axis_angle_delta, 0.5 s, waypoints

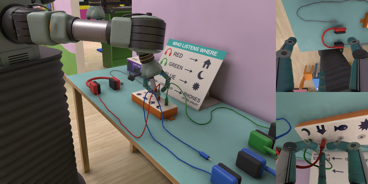R 389 -489 812, 14 -32 -94, 92 40 0, 26, tips 0 -21 132, 18 11 132, -17 11 132. L 488 -63 996, 0 0 -100, 0 -100 0, 142, tips 0 82 147, 71 -41 147, -71 -41 147. Camera -374 -880 1196, 77 50 -40, 55 -84 0

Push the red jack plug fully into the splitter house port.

right position: 0.0 0.0 0.7; rotation: 0.84 0.53 0.10 1.4; gripper: 1.7; thumb: 0.0 0.5 0.0; index: -0.4 -0.3 0.0; middle: 0.3 -0.3 0.1
left position: 0.0 0.0 0.0
